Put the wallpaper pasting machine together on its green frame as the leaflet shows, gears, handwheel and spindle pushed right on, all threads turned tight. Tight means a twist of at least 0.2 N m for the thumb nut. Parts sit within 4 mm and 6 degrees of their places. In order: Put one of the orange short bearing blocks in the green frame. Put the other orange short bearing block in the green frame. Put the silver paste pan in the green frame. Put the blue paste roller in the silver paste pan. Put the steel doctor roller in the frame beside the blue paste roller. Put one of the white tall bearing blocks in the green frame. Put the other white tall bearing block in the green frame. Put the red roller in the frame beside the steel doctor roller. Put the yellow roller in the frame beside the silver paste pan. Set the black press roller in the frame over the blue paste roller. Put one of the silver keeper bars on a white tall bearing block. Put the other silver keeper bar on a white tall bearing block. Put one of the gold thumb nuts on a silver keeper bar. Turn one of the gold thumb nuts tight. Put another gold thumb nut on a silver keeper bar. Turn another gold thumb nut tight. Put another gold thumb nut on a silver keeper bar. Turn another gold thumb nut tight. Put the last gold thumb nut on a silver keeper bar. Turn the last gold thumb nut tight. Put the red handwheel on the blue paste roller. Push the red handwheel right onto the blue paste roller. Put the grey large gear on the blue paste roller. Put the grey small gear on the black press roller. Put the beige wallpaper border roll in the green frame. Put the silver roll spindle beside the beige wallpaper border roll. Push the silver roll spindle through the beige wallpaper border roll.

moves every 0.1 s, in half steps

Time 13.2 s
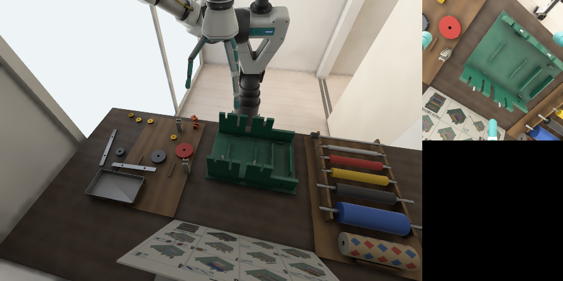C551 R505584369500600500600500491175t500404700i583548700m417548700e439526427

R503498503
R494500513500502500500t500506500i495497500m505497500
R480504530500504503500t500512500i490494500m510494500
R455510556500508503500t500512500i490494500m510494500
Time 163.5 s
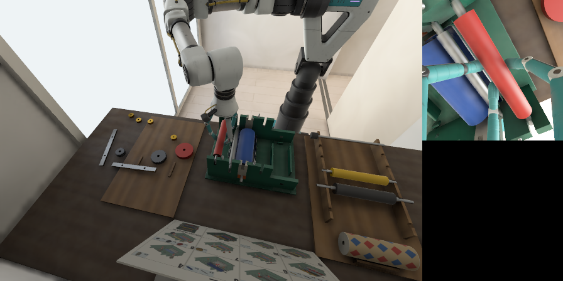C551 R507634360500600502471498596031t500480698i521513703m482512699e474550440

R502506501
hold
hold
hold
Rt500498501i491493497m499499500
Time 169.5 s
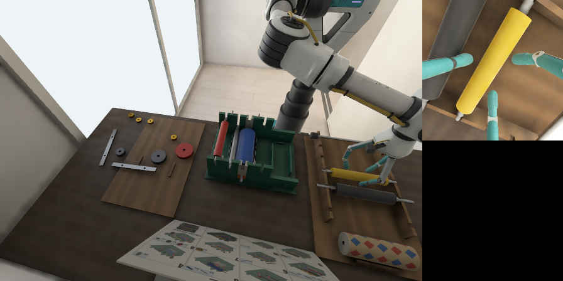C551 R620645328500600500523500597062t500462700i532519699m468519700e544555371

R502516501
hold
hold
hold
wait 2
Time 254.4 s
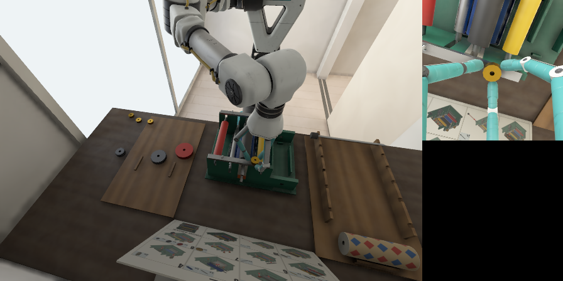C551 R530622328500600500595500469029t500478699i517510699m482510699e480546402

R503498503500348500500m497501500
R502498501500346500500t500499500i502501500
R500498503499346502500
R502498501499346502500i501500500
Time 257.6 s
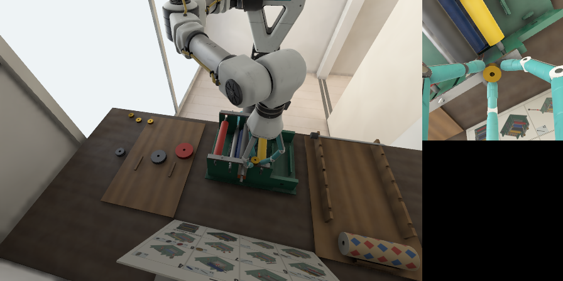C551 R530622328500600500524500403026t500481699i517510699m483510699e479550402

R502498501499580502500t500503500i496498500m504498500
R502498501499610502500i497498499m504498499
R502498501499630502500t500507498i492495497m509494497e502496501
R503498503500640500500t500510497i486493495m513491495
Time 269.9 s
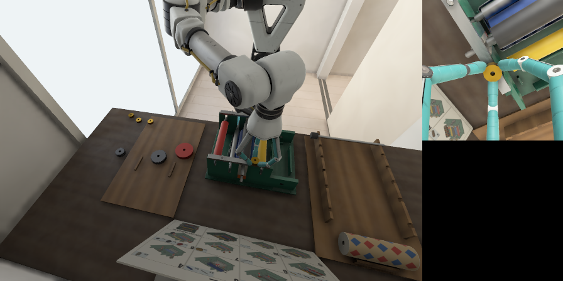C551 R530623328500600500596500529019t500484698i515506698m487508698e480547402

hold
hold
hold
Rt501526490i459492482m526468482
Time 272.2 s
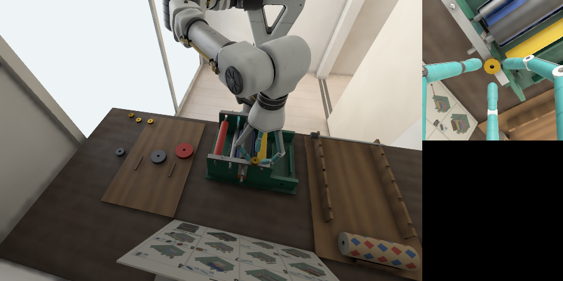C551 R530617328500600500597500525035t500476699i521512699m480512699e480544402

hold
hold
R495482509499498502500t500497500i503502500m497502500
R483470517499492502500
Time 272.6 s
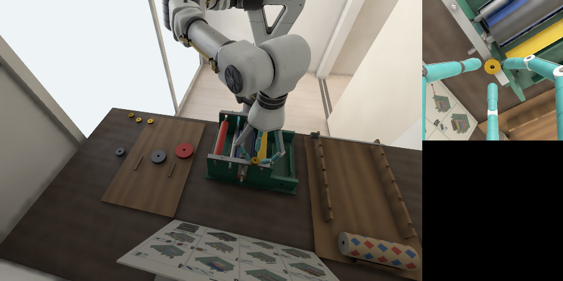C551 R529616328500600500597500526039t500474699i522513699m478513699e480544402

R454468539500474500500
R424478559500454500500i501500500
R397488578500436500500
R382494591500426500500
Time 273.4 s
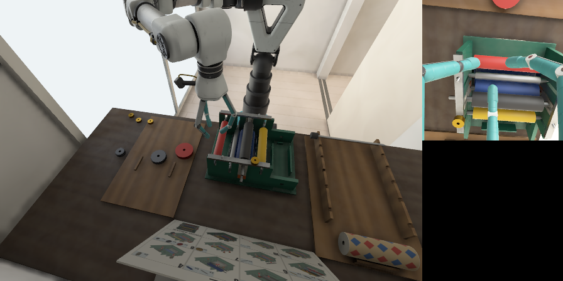C551 R498612351500600499561501579042t500473699i524514699m477514699e447543424

R374498600502418501500
R374498600502418501500e414510621
R374498598502418501500e422508627
R374498598502418501500
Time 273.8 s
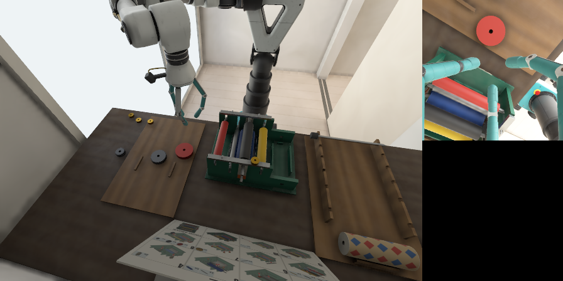C551 R477612367500600499520501598042t500473699i524514699m477514699e432544444

R374496598502418501500
R372496599502418501500
R372496599502418501500
R372498599500418500500
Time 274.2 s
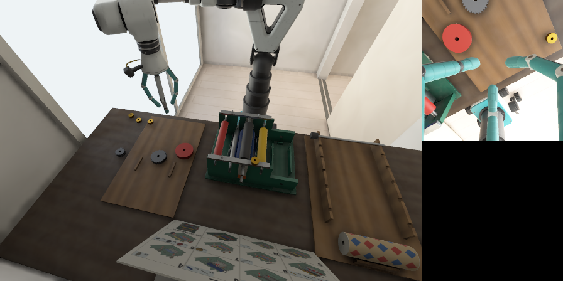C551 R453612384500600499469501595042t500473699i524514699m477514699e423547465

R378504596500422500500
R384514591502426501500
R399536580502438501500
R416564565502450501500
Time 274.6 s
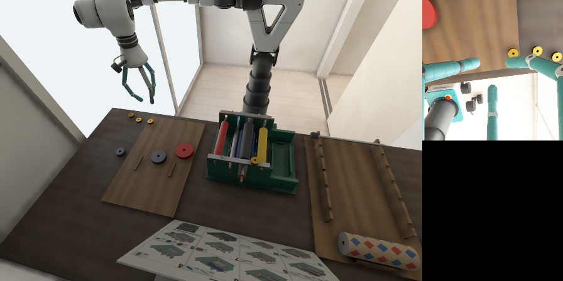C551 R434616398500600499435501576042t500473699i524514699m477514699e419551485

R438596549502468501500
R456620536500482500500
R470632527
R478630520499496502500
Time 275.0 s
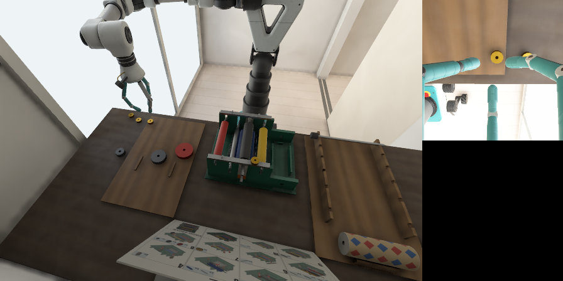C551 R427635404501600500427500568042t500473699i524514699m477514699e419555493

R488606514
R496578507
R500546503
hold
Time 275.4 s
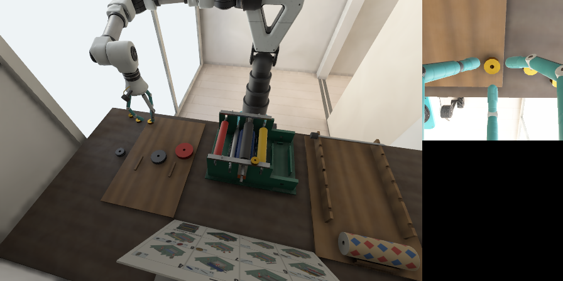C551 R425648405500600500426500568042t500473699i524514699m477514699e419557493

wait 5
R504496501
R504494501
hold
hold
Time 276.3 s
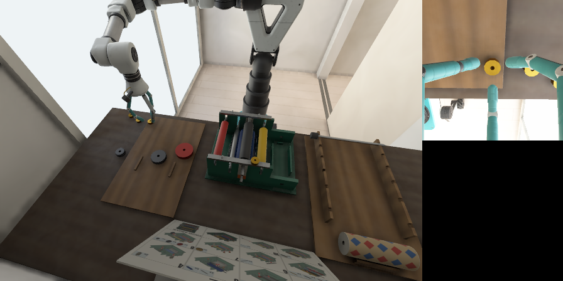C551 R425648405500600499426500568042t500473699i524514699m477514699e419557493

hold
R504508501e500498494
R506518502e499496492
R506526502
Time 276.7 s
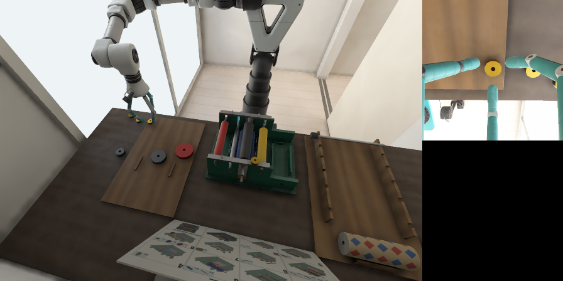C551 R426650405500600500426500568042t500473699i524514699m477514699e419557492

R503526503
R502518501
hold
hold
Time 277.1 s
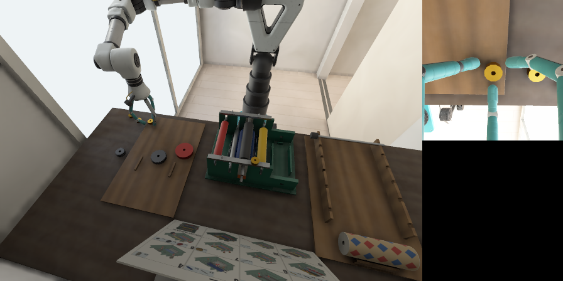C551 R426653405500600500426500568042t500473699i524514699m477514699e419557492

R503498503
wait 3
Rt500502500i498499500m502499500
Rt500508500i493496500m507496500
Rt500503500i498499500m501499500
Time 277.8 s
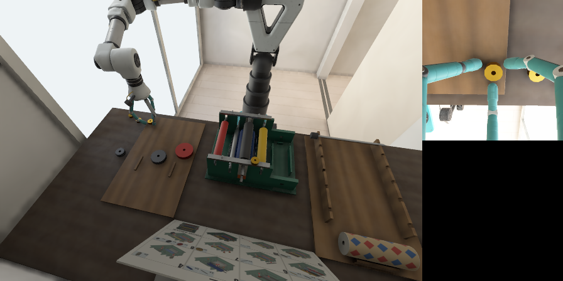C551 R426653405500600499426500568032t500478699i520511699m481511699e419557492

Rt500505499i493496498m506496498
Rt500502500i498499500m502499500
Rt500504501i497498501m503499501
Rt500503501i498499501m502499501
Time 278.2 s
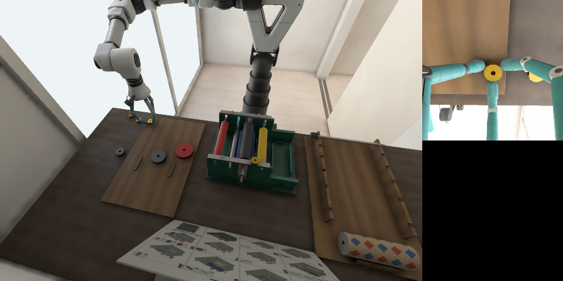C551 R426653405500600499426500568026t500482700i517510700m483510699e419557492

Rt500504500i496498500m504498500
Rt500505498i494496498m506497498
Rt500508497i489493496m510494496
Rt500510496i486492494m512492495
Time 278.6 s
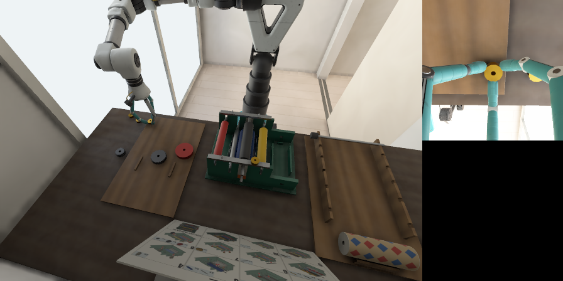C551 R426654405500600499426500568021t500484699i515509699m486509699e419557492

hold
Rt500509497i487493495m512493496
hold
hold
R502476501
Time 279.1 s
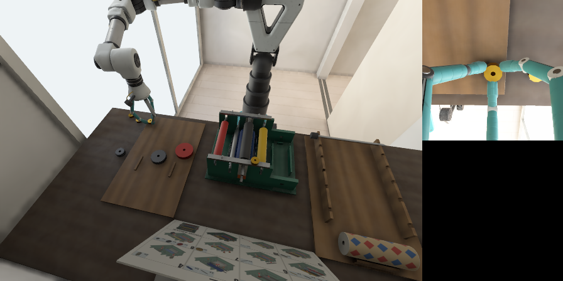C551 R426654405500600499426500568021t500484699i515509699m485508699e419557492

R503456500
R511438493500494500500
R524434484500484500500
R550438459502462501500
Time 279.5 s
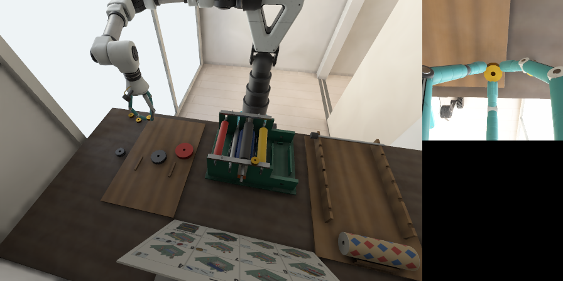C551 R426647405500600499425500567021t500484699i514509699m485508699e419556492

R577444434502440501500
R600450412502424501500
R612452401500414500500
R617452398500410500500i488492496
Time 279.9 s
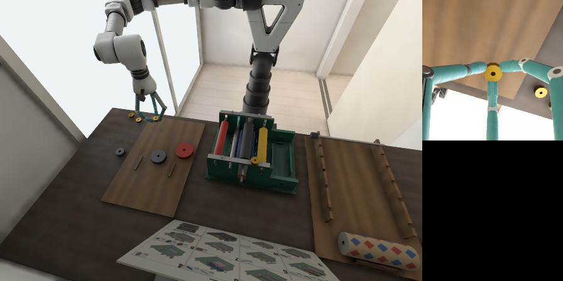C551 R438639394500600500408500539021t500484699i514509699m485508699e420554478

R619452399500408500500e528482377
R619452399500406500500e535478378
R619452399500406500500
R617452398497406500500
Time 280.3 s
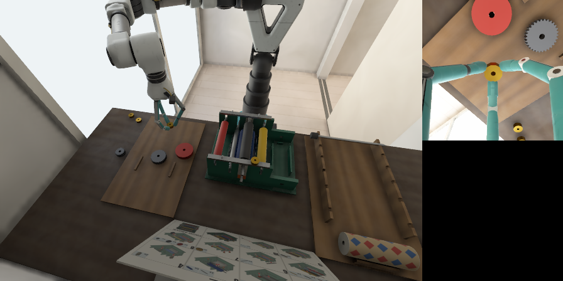C551 R459631375500600500402500482021t500484699i515509699m486508699e425551457

R619452396497408500500
R619452396497408500500
R620452397499408502500
R619452399499406502500
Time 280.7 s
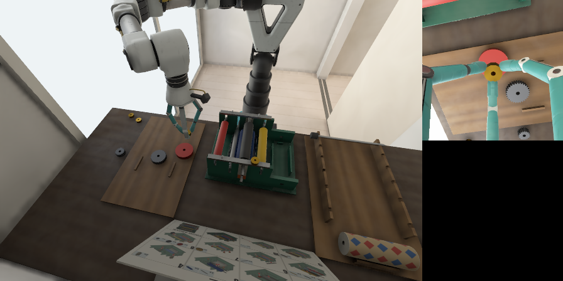C551 R478623358500600499424499435021t500484699i515509699m486508699e436549437

R619452399499406502500e595478387
R618452400499408502500t500508498m513494495
R612456404499412502500
R594470422499426502500
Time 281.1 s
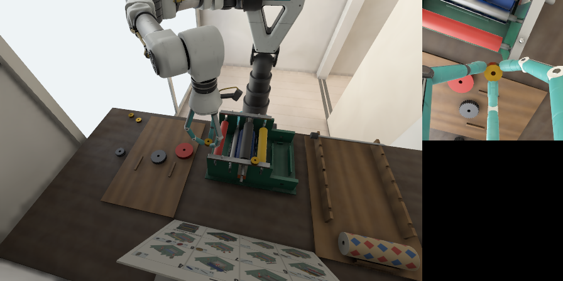C551 R497616341499600499466499406021t500484699i515508699m486509699e452545419

R572488443497444500500
R541512467497466500500
R520528485i486493495m511493496
R508526496
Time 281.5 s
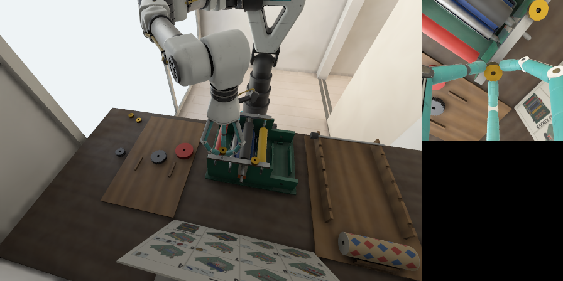C551 R505617334499600499490499400021t500484699i515508699m486509698e461546412

hold
R502502501
hold
R502498501
hold
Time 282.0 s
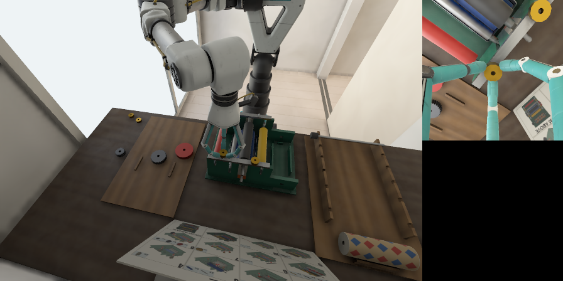C551 R506619333500600498491498400021t500484699i515508699m486508699e461547412

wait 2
R500498503501500498500
R500500503501500496500
R500502503
R500504503
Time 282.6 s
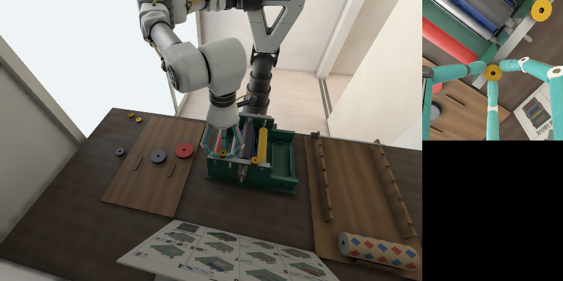C551 R505619334501600499491499400021t500484699i515508699m486508699e460547412

R503504503
R503506503
R503506503
R502506501
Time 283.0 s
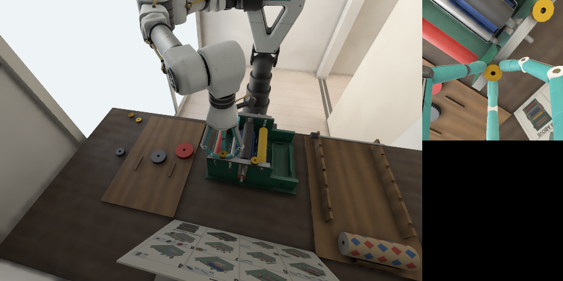C551 R505621334502600499491499400021t500484699i515508699m486508699e460548412

R502504501
hold
hold
hold
hold
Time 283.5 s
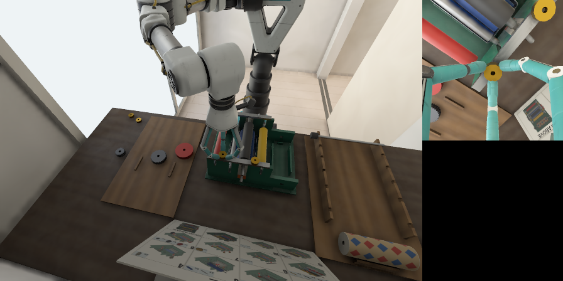C551 R505621334502600499491499400021t500484699i515508699m486508699e460549412

R503496503500518500500
R503496503500538500500t500510497i486492494m512493495
R503496503500576500500
R503496503501608498500
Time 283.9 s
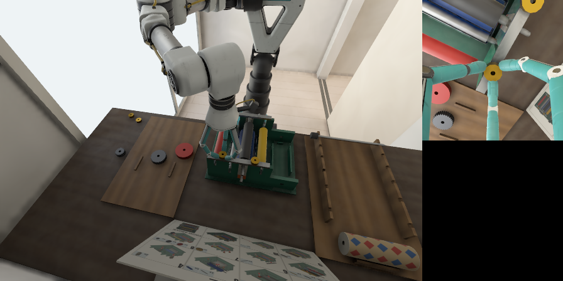C551 R505621334501600499466499406021t500484699i515508699m486508698e460548412

R503496503501634498500
R502496501501644498500e503492500
R502496501501648498500t500511497i483492494m514490495
R503496500501648498500t500513496i481491493m516489494
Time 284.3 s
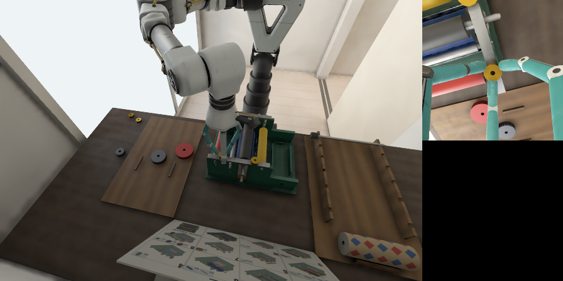C551 R505621334501600499409501458020t500483699i515507699m486508699e460547413

R502498501501648498500t500515495i479490492m518488493
R502496501501648498500m518489492
R502496501501648498500t500512496i483492494m516491494
R502496501501648498500t500514496i481490493m518490493
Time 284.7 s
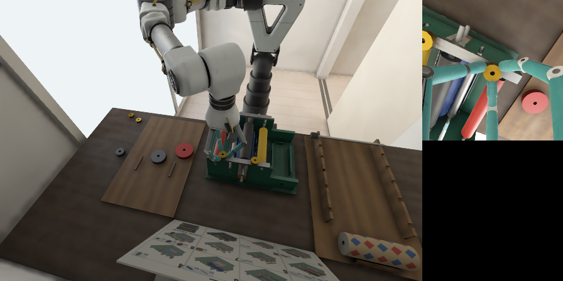C551 R505621334501600499404502528020t500484699i514508699m486508699e460547413

R502496501501648498500t500515495i480490492m519489492
R502496501501648498500
R502496501501648498500e501496498
R502496501501648498500
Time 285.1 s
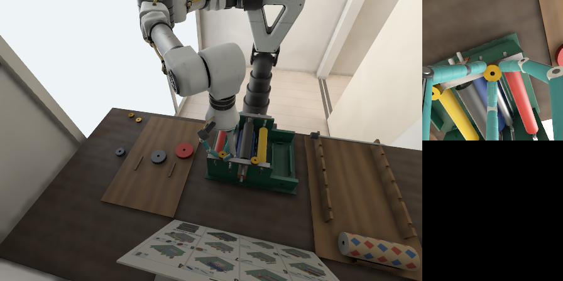C551 R505622334501600499465502594020t500484699i514508699m485508699e460546413

R502496501503650497500
R502496501503650497500
R502496501501650498500
R503496503503648500500e505494497
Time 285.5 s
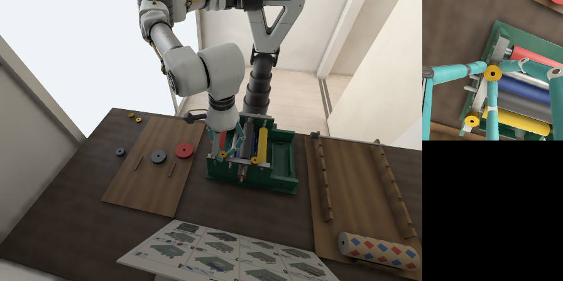C551 R505622334502600499537501593020t500484699i514508699m485508699e460546413

R503496503503648500500i481488492
R503496503501648498500
R503496503501648498500
R502496501501648498500
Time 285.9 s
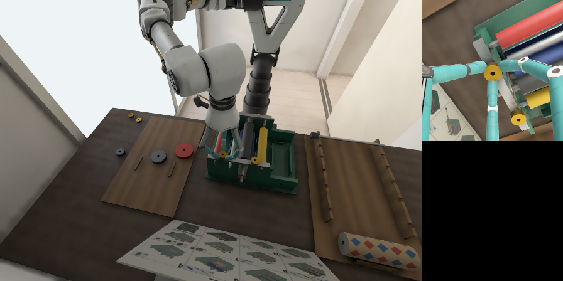C551 R505622334501600499597499526020t500484699i515507699m486508699e461544413

R502496501501648498500e504494498
R502496501501648498500
R503496503501648498500
R503496503501642498500
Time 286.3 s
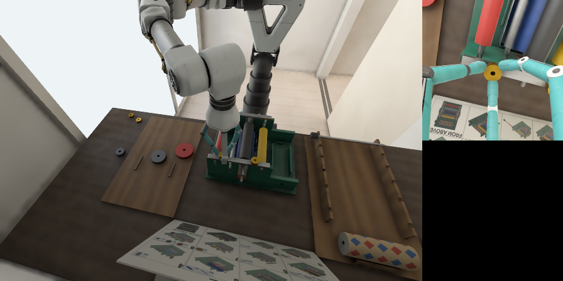C551 R505622334501600499590499456020t500484699i515507699m486508699e461543413

R503496503501604498500i479490492
hold
hold
hold
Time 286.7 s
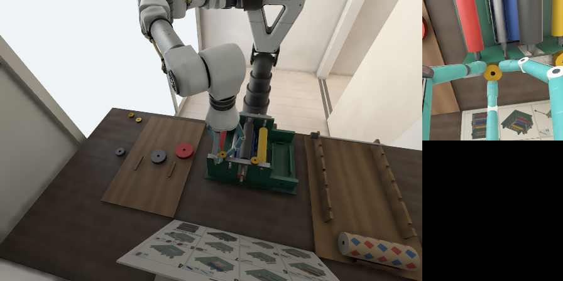C551 R505622334501600499561498421020t500484699i514508699m486508699e461543413

hold
hold
R503498500502498501500t500507498i490495496m510494496
R503500500503492503500t500499500i500500501m500500501
R506500500503474503500i501500500m499500500
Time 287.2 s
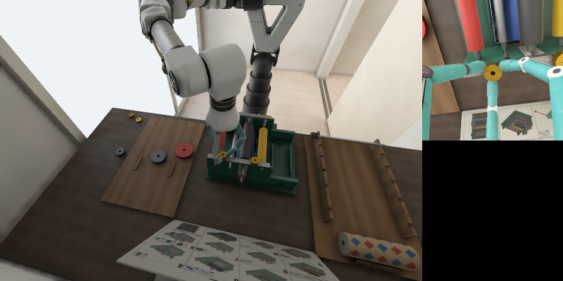C551 R505622334501600500563500422023t500482699i516509700m485508699e462543412

R504500501500450503500t500499500i501501500m499501500
R504500501499414502500t500499499i501501499m498501499e503504497
R502500501500382500500t500498500i502501500m498502500
R502498501500360500500t500497500i503501500m497502500
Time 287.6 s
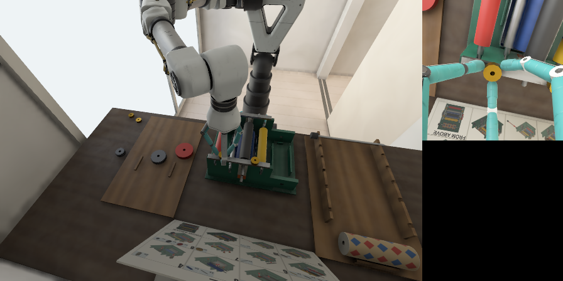C551 R505622333500600500588500452027t500480699i517510699m483509699e462543412

R503498503500350500500t500497500i503501500
R503498503500346500500i502502500m498501500
R503496503500346500500t500498500i501501500m499501500
R502496501500346500500t500499501
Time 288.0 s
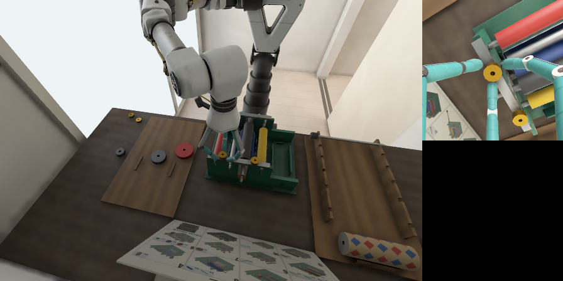C551 R505622333500600500590500543033t500477699i520511699m480511699e462544412

R502498501500346500500t500499501
R503498503500346500500i501501500e501504498
R503498503500344500500
R503498503500344500500m499501501
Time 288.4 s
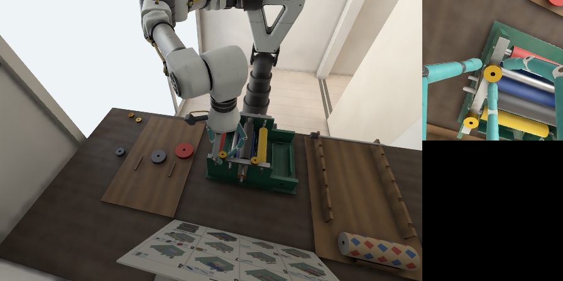C551 R505622334500600501525499597035t500476700i521512699m480511699e462545411

R504498501500346500500
R502498501500346500500
R502498501498346499500
R502496501498346499500
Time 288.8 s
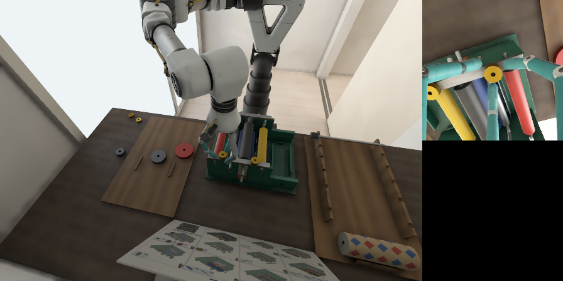C551 R505622333500600501452499588036t500476700i521512699m479512700e462546411

R503496503500346500500
R503496503500346500500
R503498503500346500500
R502498501500346500500e500502500
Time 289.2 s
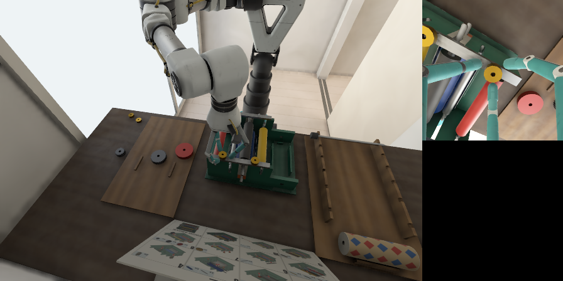C551 R506622333500600500402500521036t500476700i521512699m479512700e462547411

R502498501500344500500
R502498501500344500500
R504496501500346500500
R503498503500346500500
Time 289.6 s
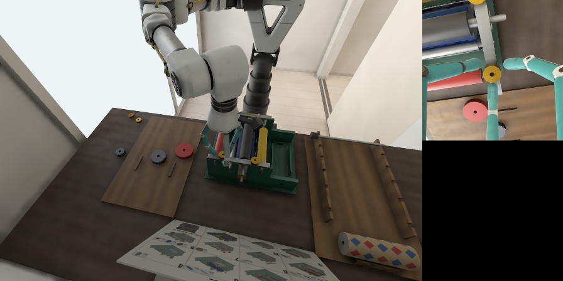C551 R505622333500600500421500439036t500476700i521512699m479512700e462548411

R503498503500346500500
R503498503500346500500
R502496501500354500500
R502496501500394500500
